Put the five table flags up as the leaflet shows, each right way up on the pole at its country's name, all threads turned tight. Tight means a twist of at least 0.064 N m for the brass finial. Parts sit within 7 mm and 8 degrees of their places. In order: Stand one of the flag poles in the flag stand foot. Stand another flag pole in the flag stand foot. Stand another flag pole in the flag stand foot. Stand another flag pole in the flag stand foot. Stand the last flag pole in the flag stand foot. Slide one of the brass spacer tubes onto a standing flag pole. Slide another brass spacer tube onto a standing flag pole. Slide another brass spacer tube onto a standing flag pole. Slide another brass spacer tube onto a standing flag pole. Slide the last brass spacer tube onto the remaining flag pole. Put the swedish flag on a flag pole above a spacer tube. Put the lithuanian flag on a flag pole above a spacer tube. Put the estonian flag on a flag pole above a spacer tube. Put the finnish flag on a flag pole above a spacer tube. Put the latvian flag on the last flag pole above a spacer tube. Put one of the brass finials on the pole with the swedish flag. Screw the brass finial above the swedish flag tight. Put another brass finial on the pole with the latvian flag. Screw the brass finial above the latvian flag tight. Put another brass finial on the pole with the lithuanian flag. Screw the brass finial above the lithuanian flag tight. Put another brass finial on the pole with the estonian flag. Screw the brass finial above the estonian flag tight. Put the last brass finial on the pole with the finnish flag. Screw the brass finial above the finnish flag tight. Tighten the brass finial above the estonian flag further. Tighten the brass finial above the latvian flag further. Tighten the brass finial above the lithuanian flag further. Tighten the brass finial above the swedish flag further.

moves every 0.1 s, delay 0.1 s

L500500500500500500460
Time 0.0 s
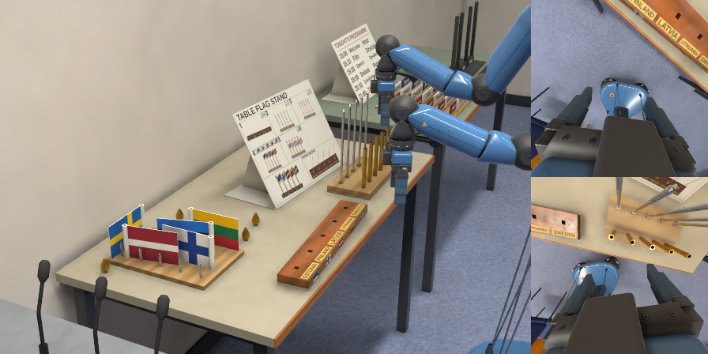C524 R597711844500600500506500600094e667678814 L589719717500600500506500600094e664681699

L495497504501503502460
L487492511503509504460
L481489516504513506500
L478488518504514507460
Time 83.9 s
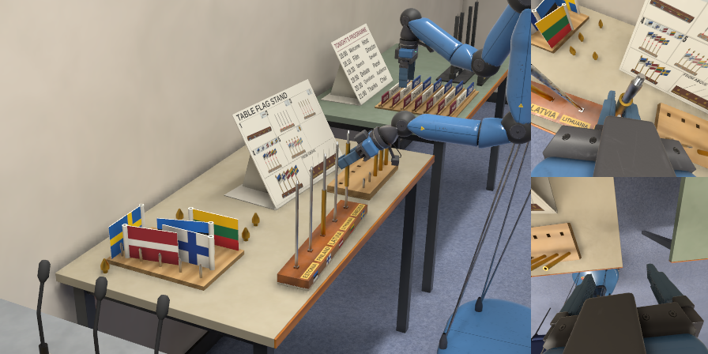C524 R631711941500600500539500592094e686678889 L559734801424562519524500597017e678687761

L501534500
L500524500
L500516500
L500508500
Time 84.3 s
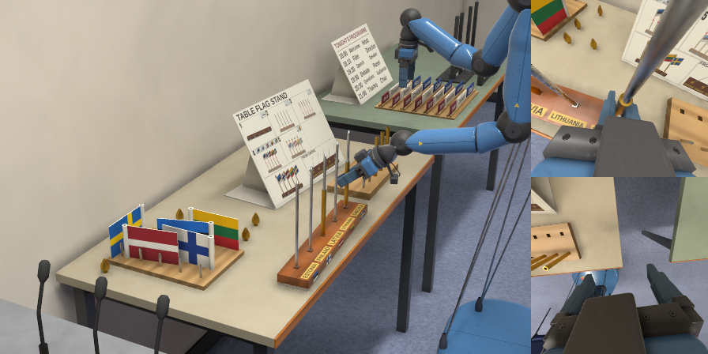C524 R631711941500600500539500592094e687678889 L559748801423562519524501597017e675687762

hold
hold
hold
L500499500500500500523
hold
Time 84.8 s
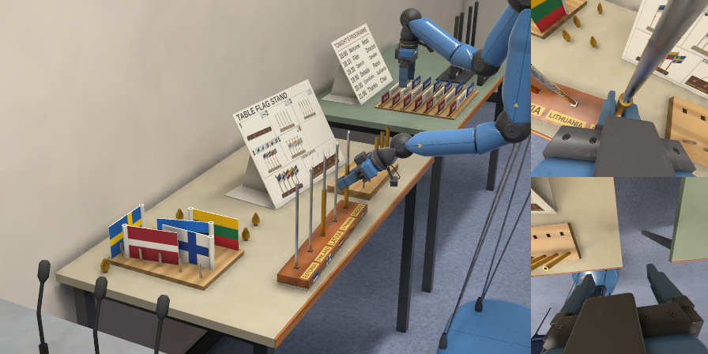C524 R631711941500600500539500592094e687678889 L559749801424562519524501597017e674687762

hold
hold
hold
hold
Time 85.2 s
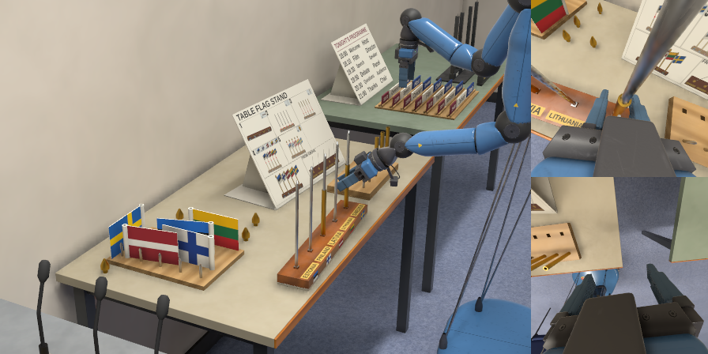C524 R631711941500600500539500592094e686678889 L559749801424562519524501597040e674687762

L502500499
L510496497
L519492495
L526490493
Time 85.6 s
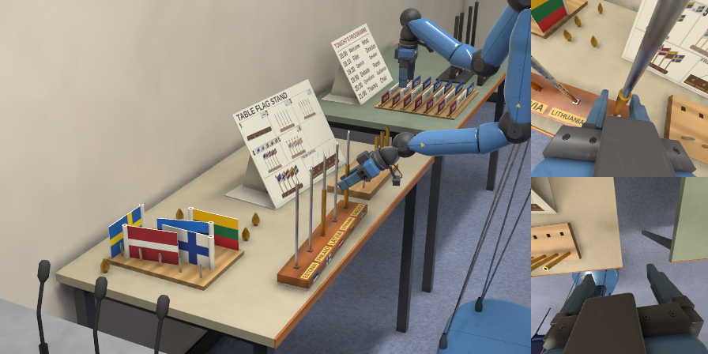C524 R631711941500600500539500592094e687678889 L562748801424562519524501597040e676687761

L528489493
L526490495500500499500
L523491500499501497500
L517492517499504494500
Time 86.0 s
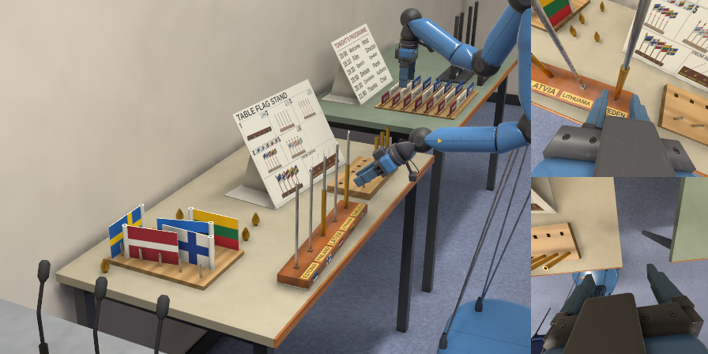C524 R631711941500600500539500592094e686678889 L574743798424563519525501597040e687686756

L512493535499508492500
L509490547501512494500
L510488552504514497500
L511487554505515500500
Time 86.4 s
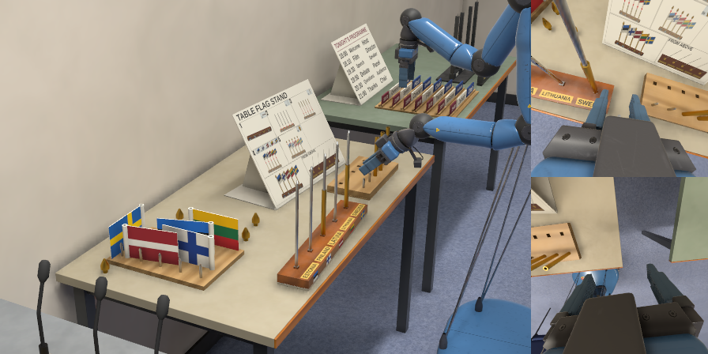C524 R631711941500600500539500592094e687678889 L579739814433569528538498593040e686686755

L512487554505516501500
L512486554506516501500
L512486554506515501500
L512486555506515501500
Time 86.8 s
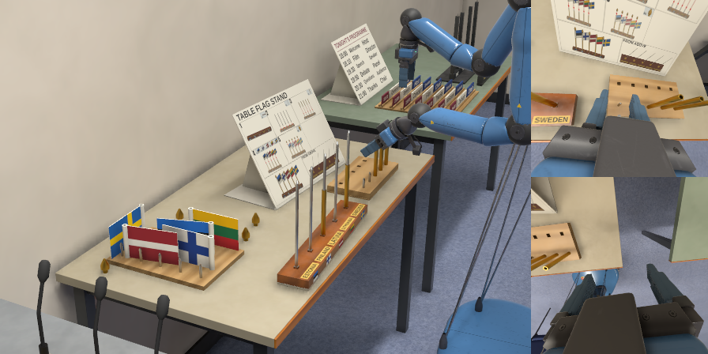C524 R631711941500600500539500592094e686678889 L584734838441565548558492581040e680687757

L513487554505515502500
L513490552502516503500
L513494549499516504500
L511499540497515506500
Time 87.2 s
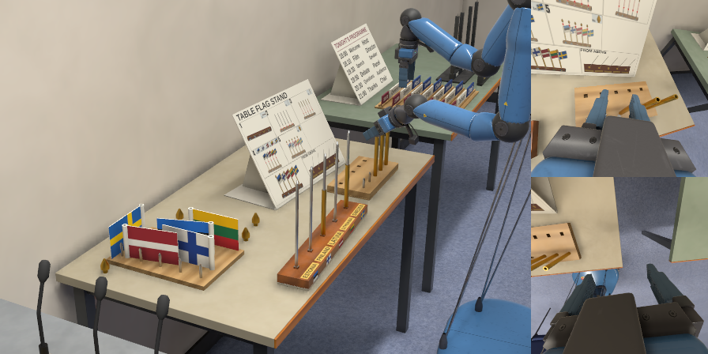C524 R631711941500600500539500592094e686678889 L590729861452561563575491566040e673687764

L509502530495513506500
L505502517496507504500
hold
hold
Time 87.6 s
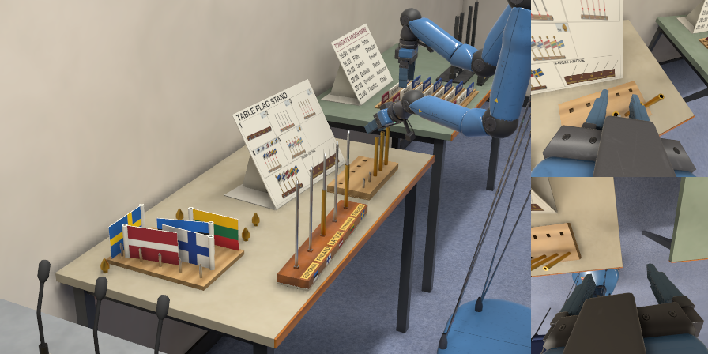C524 R631711941500600500539500592094e687678889 L593730872457562566584500554040e667687770

hold
hold
hold
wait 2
L500512499
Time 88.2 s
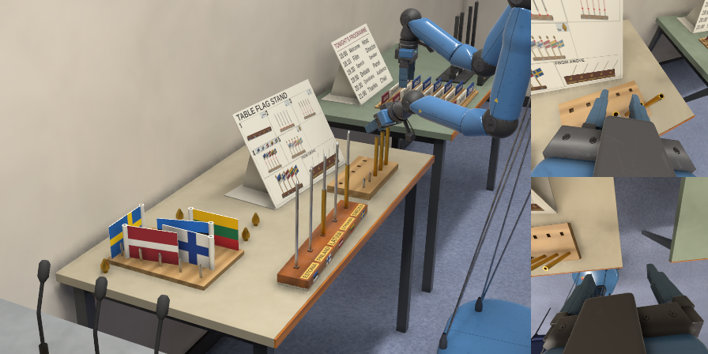C524 R631711941500600500539500592094e687678889 L593729872457562566584500554040e667687770

L500525499
L500530500
L500531500
L500531500
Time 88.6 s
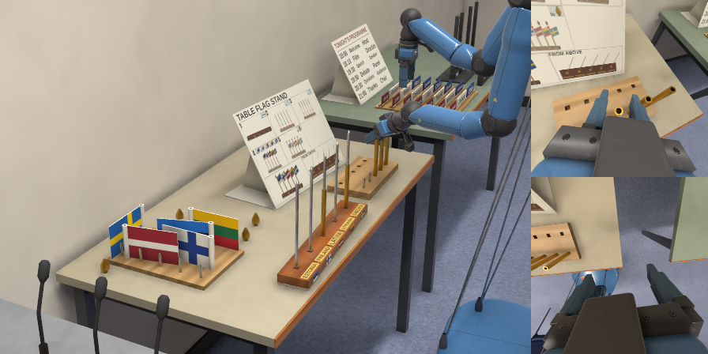C524 R631711941500600500539500592094e687678889 L593740872457562566584500554040e667687771

L500528500
L500521500
L501515500
L501508499
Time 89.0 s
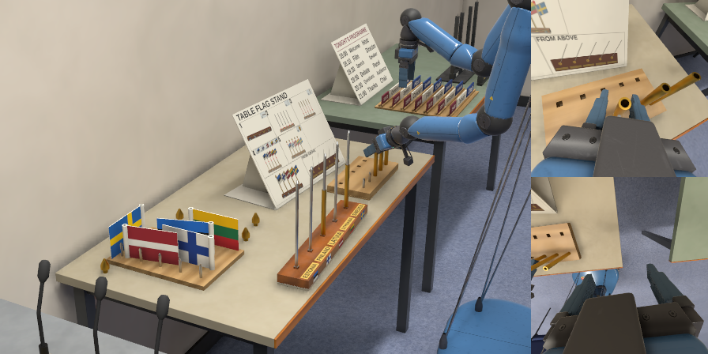C524 R631711941500600500539500592094e687678889 L592751872457561566584500554040e664686774

hold
hold
L500500500500501500460
hold
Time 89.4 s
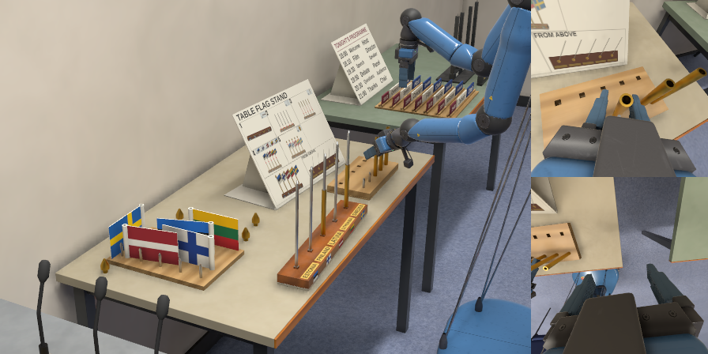C524 R631711941500600500539500592094e687678889 L593753872457561566584500554040e664686775

hold
hold
hold
hold
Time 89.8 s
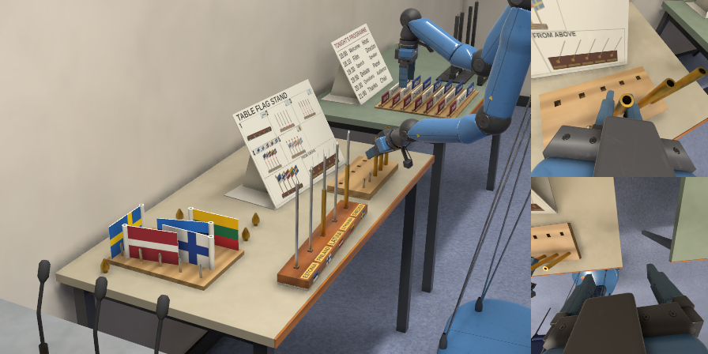C524 R631711941500600500539500592094e687678889 L593753872458561567584500554017e664686775

hold
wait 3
L500488500
L500477500
L500473499
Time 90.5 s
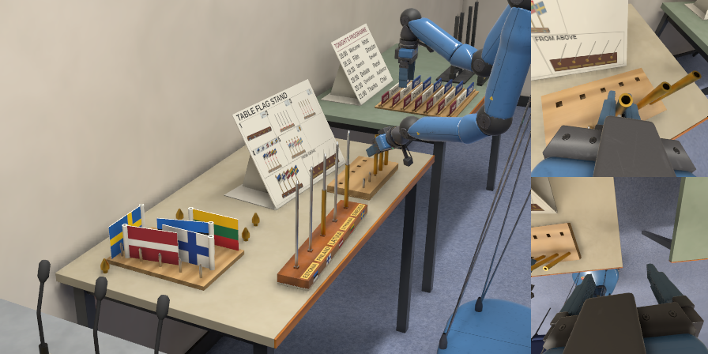C524 R631711941500600500539500592094e687678889 L593751872458561567584500554017e664686774

L500471499
L498468498500499500500
L495468494500498500500
L487468482500494500500
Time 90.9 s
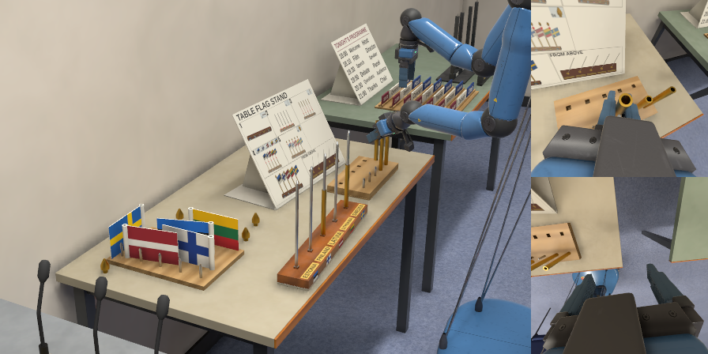C524 R631711941500600500539500592094e686678889 L592736871457562566584500555017e667687771

L478469470501490500500
L473472463501488500500
L471474461500487501500
L471476459499486501500
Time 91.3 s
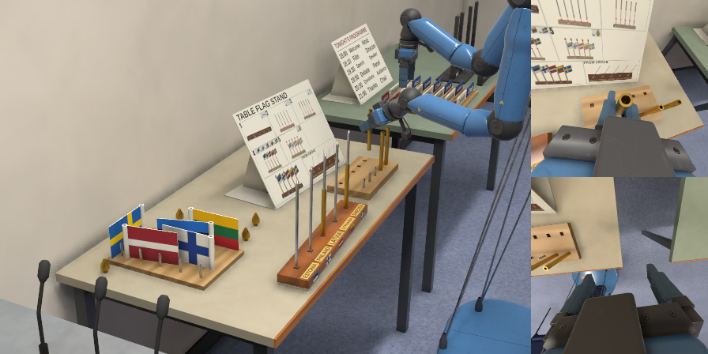C524 R631711941500600500539500592094e686678889 L582723857448561559575499566017e669687767

L470477459500486501500
L471478459500486500500
L472477458500485500500
L472476457500484501500
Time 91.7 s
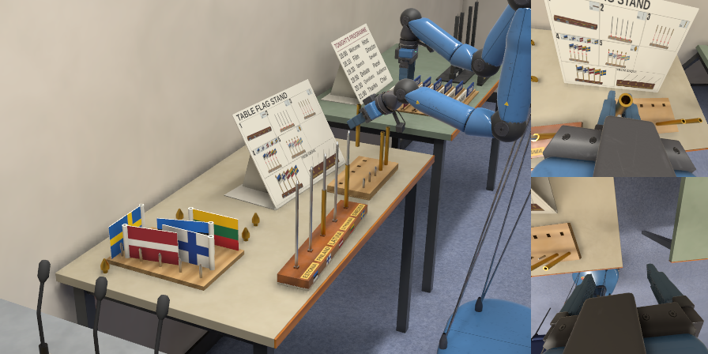C524 R631711941500600500539500592094e687678889 L570713839436561547559500580017e671687764

L473477457500484501500
L473477457500485501500
L474476456500485501500
L476476456500484501500
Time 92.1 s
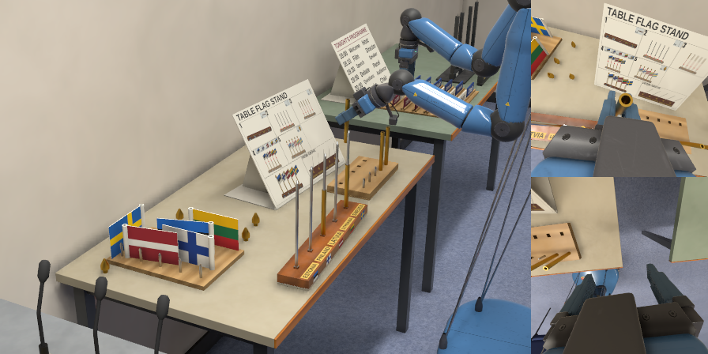C524 R631711941500600500539500592094e687678889 L558703820427560531539500592017e670687765

L478477455500484501500
L483477453500484500500
L488478451500483499500
L493478449500483499500
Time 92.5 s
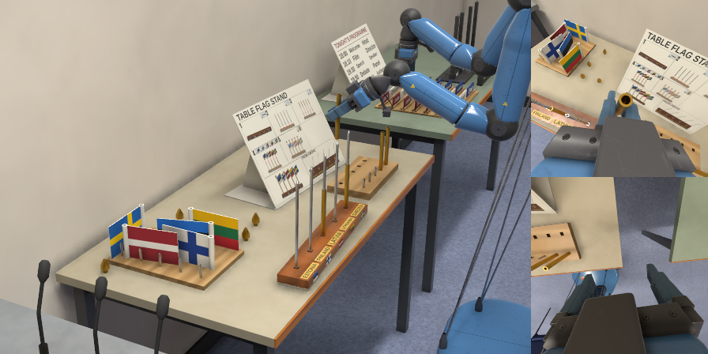C524 R631711941500600500539500592094e687678889 L550692799421560513516499599017e666687765

L497480449499483499500
L499484457499486499500
L499489468500489499500
L499495483500494500500
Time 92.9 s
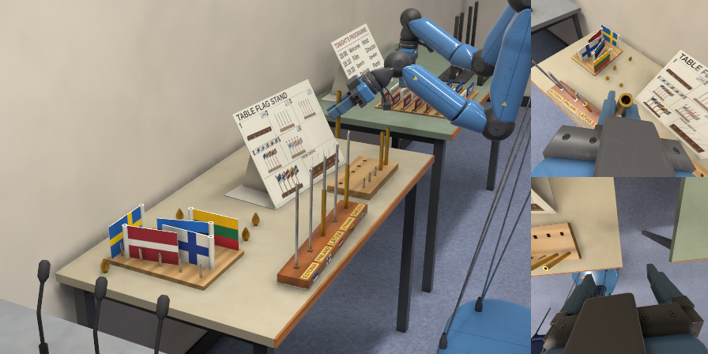C524 R631711941500600500539500592094e686678889 L549685779421561495494500600017e663687765

hold
hold
hold
L501499500
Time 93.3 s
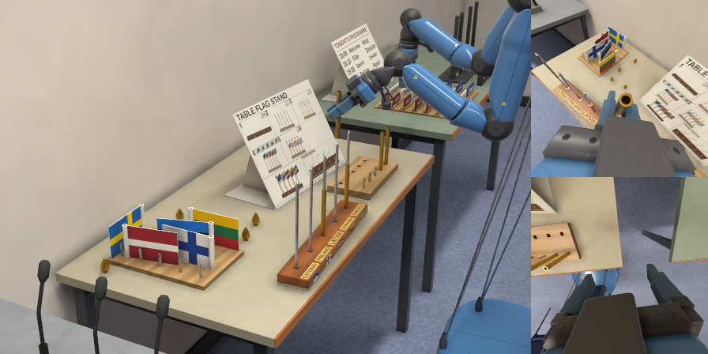C524 R631711941500600500539500592094e687678889 L548684776421561492490500600017e663687765

hold
L500500499
L499502499
L499504499
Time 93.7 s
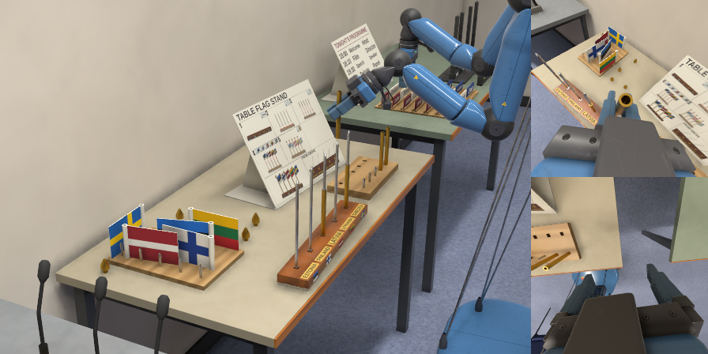C524 R631711941500600500539500592094e686678889 L549684776421561492490500600017e663687765

L500506499
L500509500
L500512500
L501511500
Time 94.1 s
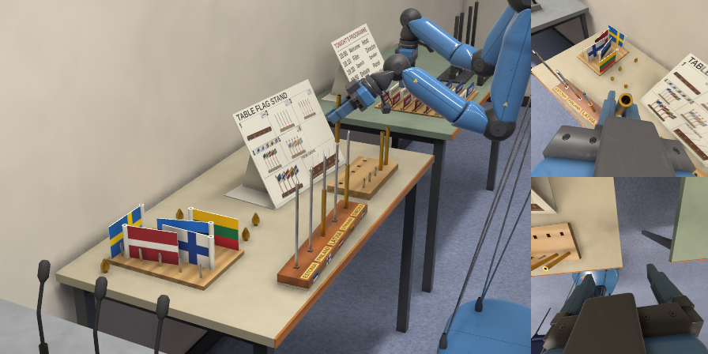C524 R631711941500600500539500592094e686678889 L548688776421561492490500600017e664687765

hold
L500501500
hold
hold
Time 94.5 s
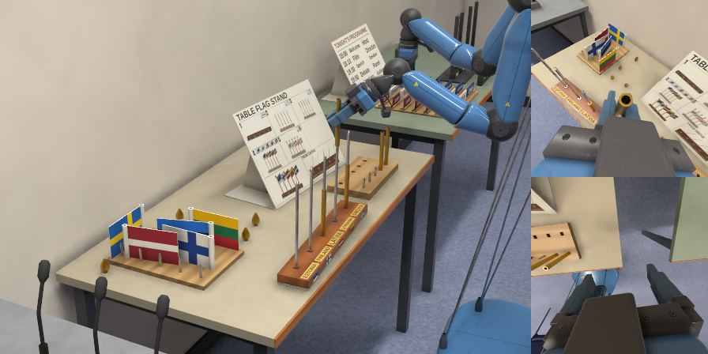C524 R631711941500600500539500592094e686678889 L548690776421561493490500600017e665687764

L500513500
L500529500
L501539500
L501544500
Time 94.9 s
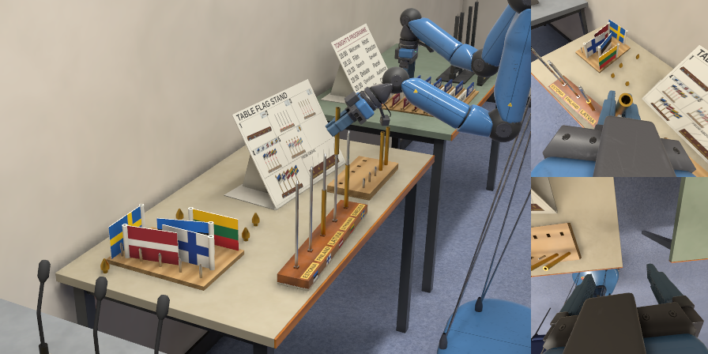C524 R631711941500600500539500592094e686678889 L548698776421561492490500600017e667687764

L501546500499500500500
L501546500
L501546501
L501546501
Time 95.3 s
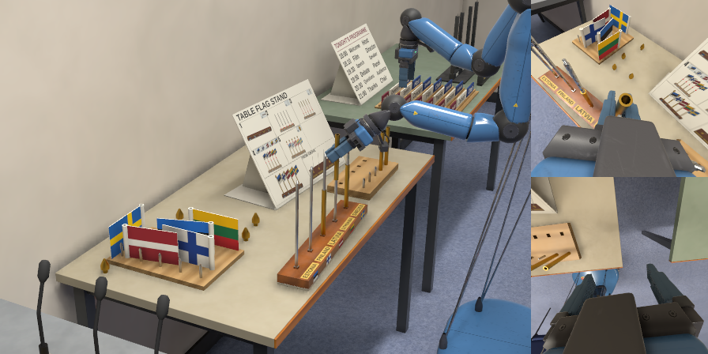C524 R631711941500600500539500592094e687678889 L548719776421561492490501599017e672687763

L501547500
L500545500
L500540500
L501534500
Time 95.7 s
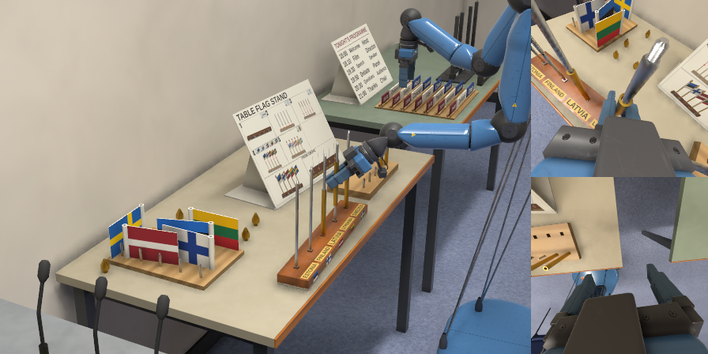C524 R631711941500600500539500592094e687678889 L548739776421561492490501600017e671687763

L501525500500500499500
L501516500
L500507500
hold
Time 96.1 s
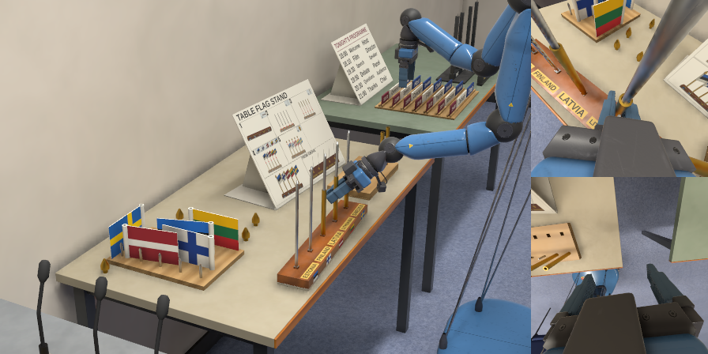C524 R631711941500600500539500592094e687678889 L548749776422562492490501600017e668687764

hold
hold
L500500500500500500523
hold
hold
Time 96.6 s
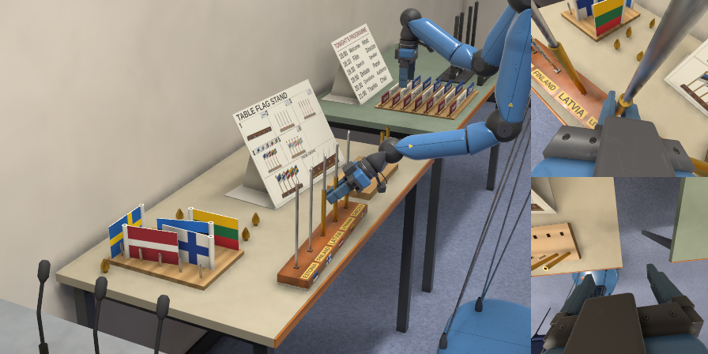C524 R631711941500600500539500592094e687678889 L548749776422562492490501600017e668687764

hold
hold
hold
L502499500
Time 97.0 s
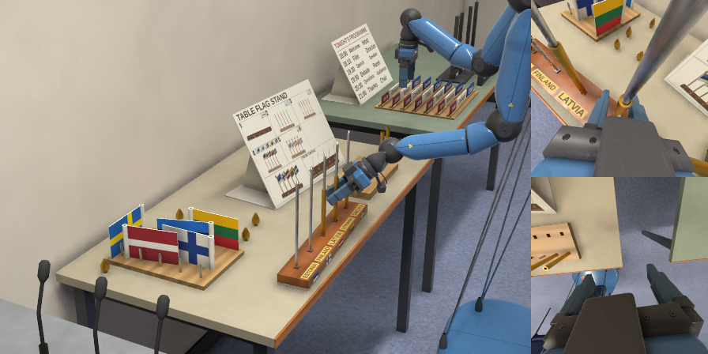C524 R631711941500600500539500592094e687678889 L548749776422562492490501600040e668687764

L511496501
L521492502
L527489503
L529488503
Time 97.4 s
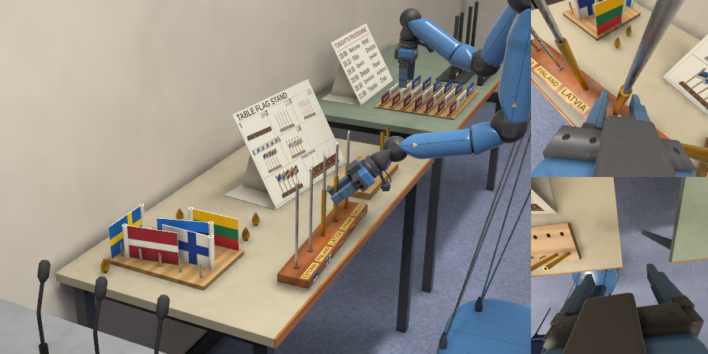C524 R631711941500600500539500592094e686678889 L553748777422562492490501600040e673687763

L531488506499501500500
L533488512499503499500
L530490527498507498500
L526493542497511497500
